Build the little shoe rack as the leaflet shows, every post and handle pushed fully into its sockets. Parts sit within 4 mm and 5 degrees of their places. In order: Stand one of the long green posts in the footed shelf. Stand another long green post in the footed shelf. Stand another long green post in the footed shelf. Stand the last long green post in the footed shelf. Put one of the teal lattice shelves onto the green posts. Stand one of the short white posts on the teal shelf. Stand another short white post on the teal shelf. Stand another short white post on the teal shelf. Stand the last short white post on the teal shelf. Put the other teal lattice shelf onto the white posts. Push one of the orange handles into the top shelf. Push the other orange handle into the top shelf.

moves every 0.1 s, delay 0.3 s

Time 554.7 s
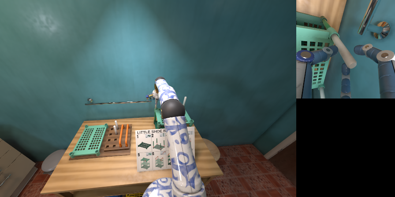C534 R519630431497591541514460590041t500473646i524514646m475515646e524567324

R497469498i503502500
R492465497500499500500
R477477491498495500500
R461494485497490499500
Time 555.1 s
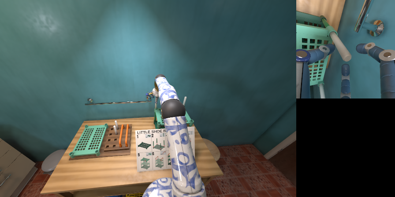C534 R518622430497591541515460590048t500468646i528516646m472516647e524566323

R453509482496488499500
R453519481496489499500
R454524481497490499500
R454525481497490499500
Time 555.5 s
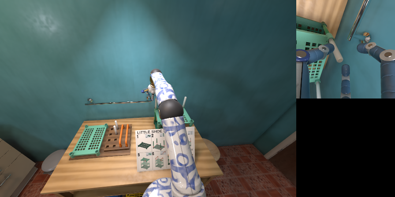C534 R502619424492593536501464593049t500467646i528516647m472517647e520565321

R454526482497490499500
R455527483497490499500
R455527482497489498500
R454526481497489498500
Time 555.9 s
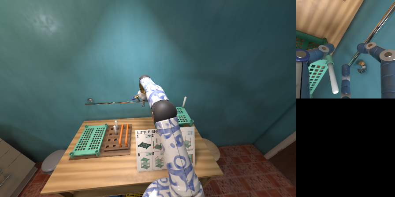C534 R484628417490594532488467594049t500467646i528516647m472517647e512565319

R454526482497489498500
R454527482497489498500
R454526482497489498500
R454526482497490499500
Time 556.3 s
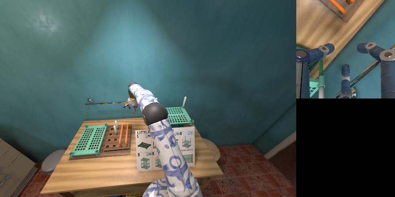C534 R464640409488596526472472592049t500467646i528516647m472517647e504569319

R455527482498490498500
R455527482498489498500
R456526483498490498500
R460527484498491498500
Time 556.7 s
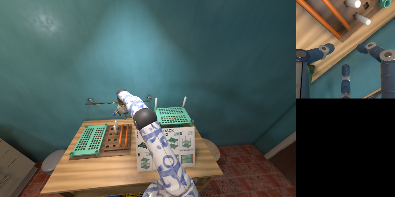C534 R444652401488597520458477588049t500467646i528516647m472517647e494578320

R471525489499493499500
R484521494500496500500
R494512497
hold
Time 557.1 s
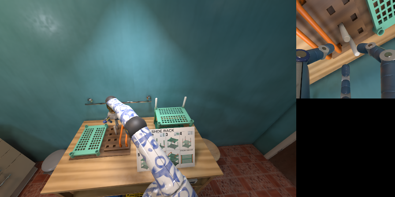C534 R428663395489598515446481582049t500467646i528517647m472517647e485591322

hold
hold
R501511501t500502500i498499500m502498500
R501522501t500508500i493496500m507496500
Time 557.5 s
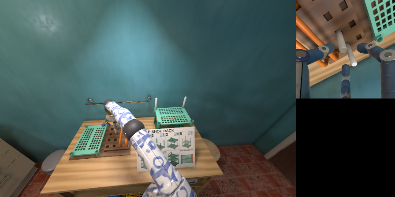C534 R426666394488598515445481581049t500467646i528517647m472517647e484593321

R501526501t500511500i490494500m510494500
R501522500t500511500i490494500m511494500
R500513500t500511500i489494500m511494500
R500504500t500511500i490494500m510494500
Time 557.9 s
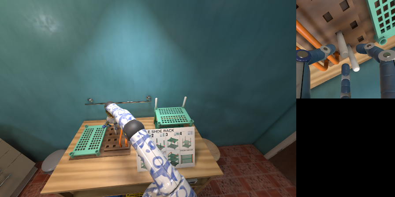C534 R427674394488598515445481581037t500474646i523514647m477513647e483595322

Rt500506498i492495496m508495496
Rt500501500i498499499m503498499
R500500500t500509495i487492492m514492492
Rt500519490i477487485m523487485
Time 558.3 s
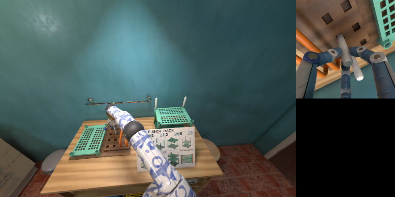C534 R427677394488598515445481581015t500485647i514508647m486508647e483597323

Rt500524485i471484478m529484477
Rt500523486m529484478
Rt500522487
hold
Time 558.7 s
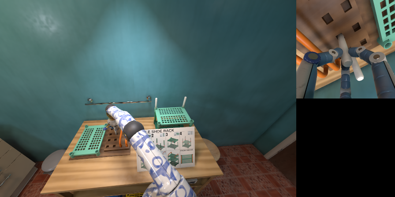C534 R427677394488598515445481581012t500486646i513507646m488507646e483597323

hold
R500490500
R500479500
R500469500
R501463500
R507456500
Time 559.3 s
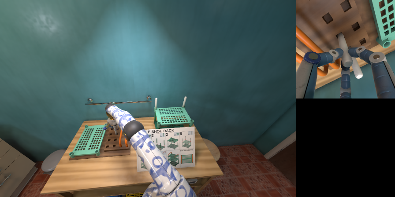C534 R427673394488598515445481581012t500486645i513507646m488507646e484595322

R515453499
R527458498499505500500
R538467498499509499500e518461487
R547474499499510499500
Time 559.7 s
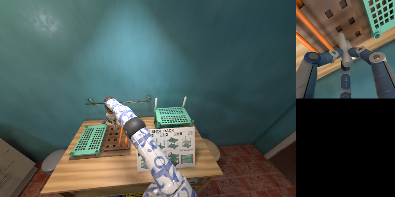C534 R430655395488598516445480581012t500486645i513507646m488507646e487586320

R550479499499510500500
R551481499499511500500
R551481498499511499500
R551481498499510499500
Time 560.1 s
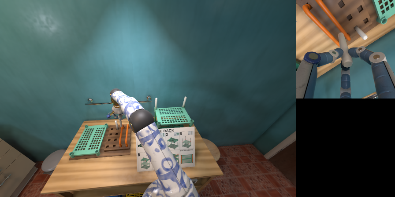C534 R448643394490598516456481588012t500486645i513507646m488507646e496569315

R551482499499510499500
R551482499499510499500
R551481499499510499500
R551481499500510499500
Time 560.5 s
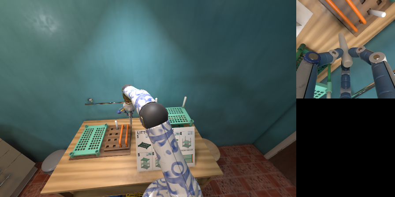C534 R470635393493598517471481594012t500486645i513507646m488507646e507558309

R551481499500510499500
R550481498499510499500
R550481498499509500500
R551483499499509500500
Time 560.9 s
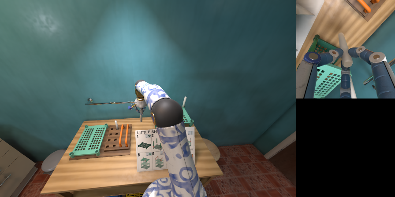C534 R495626392496598518486482597012t500486645i513507646m488507646e516551303

R552485499499509499500
R552490499499511499500
R553494498500513500500
R553497498500512500500
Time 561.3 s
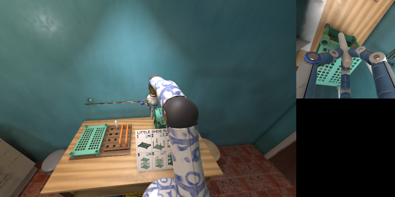C534 R514620391498598517498483598012t500486645i513507646m488507646e523548300

R554499499499510499500
R554500499499509499500
R554500499500509500500
R554500498500509500500
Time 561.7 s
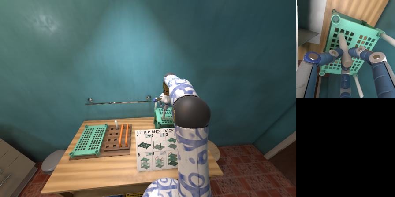C534 R537618391501599517515483597012t500486645i513507646m488507646e529547299

R554500499500510499500
R553500499500510499500
R553500498500510500500
R553500499500509500500
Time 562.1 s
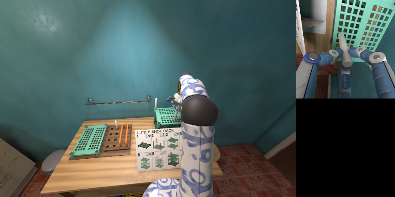C534 R563618390504599516530483594012t500486645i513507646m488507646e535548302

R549501499500508499500e514510514
R537504499500507499500
R523506499500505500500
R512505499500503500500
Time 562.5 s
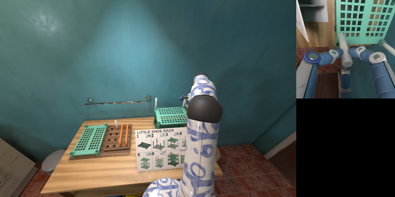C534 R583619389505599515541484590012t500486645i513507646m488507646e542551307

hold
R500499500500500499500i472485480
R499499500
hold
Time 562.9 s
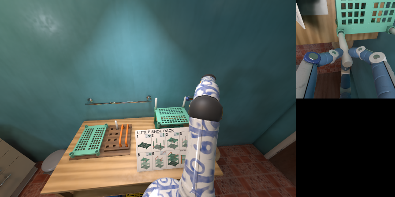C534 R589621388506599515546484588012t500486645i513507646m488507646e545553309

hold
hold
R501505501
R502511502
R501512501
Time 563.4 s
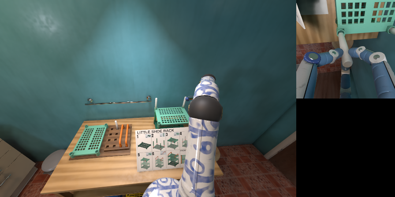C534 R589621389507599515545484588012t500486645i513507646m488507646e544553309

R500511500
R500510500
R500511500
R500511500
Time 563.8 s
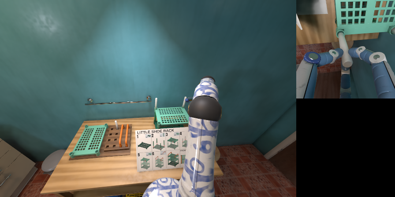C534 R590625389506599514545484588012t500486645i513507646m488507646e545554310

R500509500
R500505500
hold
hold
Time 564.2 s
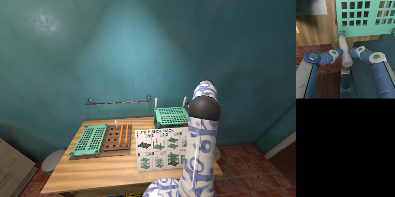C534 R590629389507599515545484588012t500487645i513507646m488507646e545554310

Rt500511495i485492492m516491491
R500503500t500499500i499500500m501500500
R500502500i501500500m499500500
Rt500498500i501500500m499500500
Rt500498500i501501500m499501500
Rt500497500i502501500m498501500
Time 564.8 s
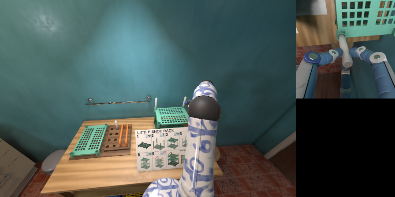C534 R590629389507599515545484588015t500485646i514509646m486508647e545554310

Rt500490500i508505499m491505499
Rt500489501i510506500m489506500
Rt500491501i508505500m491505500
R500499500t500495501
